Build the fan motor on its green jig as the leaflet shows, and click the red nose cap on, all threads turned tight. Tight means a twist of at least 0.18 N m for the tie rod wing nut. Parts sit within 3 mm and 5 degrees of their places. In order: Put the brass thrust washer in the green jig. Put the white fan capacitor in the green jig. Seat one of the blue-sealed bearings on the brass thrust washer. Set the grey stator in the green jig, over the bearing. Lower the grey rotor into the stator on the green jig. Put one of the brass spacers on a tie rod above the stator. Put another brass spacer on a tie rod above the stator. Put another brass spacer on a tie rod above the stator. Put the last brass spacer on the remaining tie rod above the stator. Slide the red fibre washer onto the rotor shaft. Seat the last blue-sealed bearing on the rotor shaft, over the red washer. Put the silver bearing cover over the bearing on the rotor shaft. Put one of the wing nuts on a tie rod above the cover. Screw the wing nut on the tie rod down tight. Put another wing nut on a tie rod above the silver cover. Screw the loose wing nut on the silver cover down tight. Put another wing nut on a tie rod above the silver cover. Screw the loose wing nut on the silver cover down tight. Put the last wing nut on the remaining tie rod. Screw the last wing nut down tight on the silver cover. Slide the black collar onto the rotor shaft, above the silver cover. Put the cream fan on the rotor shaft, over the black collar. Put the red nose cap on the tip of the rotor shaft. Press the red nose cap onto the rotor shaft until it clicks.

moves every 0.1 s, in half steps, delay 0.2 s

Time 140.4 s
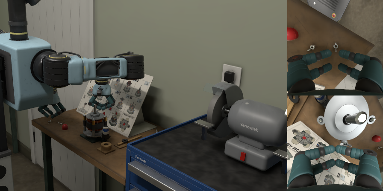C519 R457653633500600501400500504000t519493608i519507608m481507608r481493608e491583566 L393674657501600500406501534013t519515609i519485609m481486609r481514609e331585686

R432502504t500501500i500501502m500499500r500501500
R446500520t500499500i500502502
R472500528
R491498521t500501499i500499500m500498499r500501499
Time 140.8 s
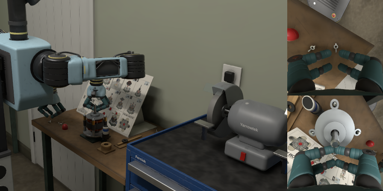C519 R450653629500600501400500504000t519493608i519505606m481506608r481494608e491582566 L393674657501600500406501534013t519515609i519485609m481486609r481514609e331585686

Rt500504498i500497498m500496497r500504497
Rt500504497i500496497m500495496r500505496
hold
Rt500501499i500498499m500498498r500502498
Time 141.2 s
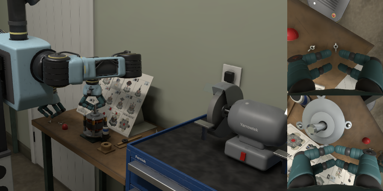C519 R446653633500600501400500504000t519493608i519506607m481506608r481494608e489583570 L393674657501600500406501534013t519515609i519485609m481486609r481514609e331585686

Rt500499501i500501501m500501500r500499500
R503500506
R506502517m500499499r500501499
R516502524t500502499i500497498m500496497r500504497
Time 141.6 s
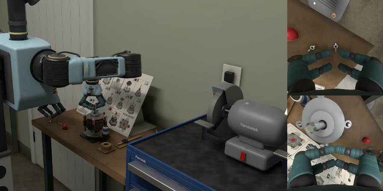C519 R446653633500600501400500504000t519493607i519506607m481507608r481494608e489583570 L393674657501600500406501534013t519515609i519485609m481486609r481514609e331585686

R527502522i500496497r500505496
R546504512t500502499m500496497r500504497
R564504497
R561504477t500499501i500499499m500498499r500501499
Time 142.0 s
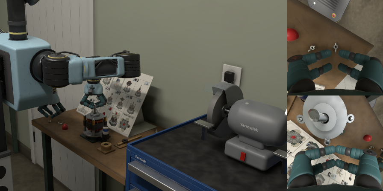C519 R448653636500600501400500504000t519494606i519506607m481506607r481494607e488583572 L393674657501600500406501534013t519515609i519485609m481486609r481514609e331585686

R538500452t500498502i500501501m500501501r500499501
R504498445t500498501e519490465
R475500453
R452502473t500501499i500498499m500498498r500502498
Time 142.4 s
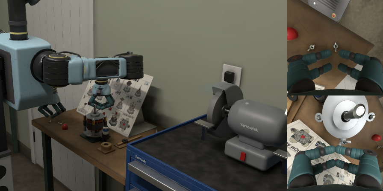C519 R457653633500600501400500504000t519493608i519507607m481507607r481493608e492583565 L393674657501600500406501534013t519515609i519485609m481486609r481514609e331585686

R430502494t500503498i500497499m500495497r500505497
R434502519t500502499i500499501m500497498r500503498
R458500542t500500501i500502502m500500501r500500501
R491500550m500501500r500499500
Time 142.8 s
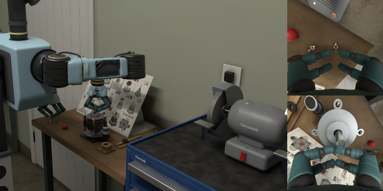C519 R451653629500600501400500504000t519492607i519505605m481507607r481494607e491582565 L393674657501600500406501534013t519515609i519485609m481486609r481514609e330585686

R520500540t500502499i500499500m500498499r500502499
R546500524t500503498i500496497m500496496r500504496
R569504504m500495497
R570504480m500496497r500504497
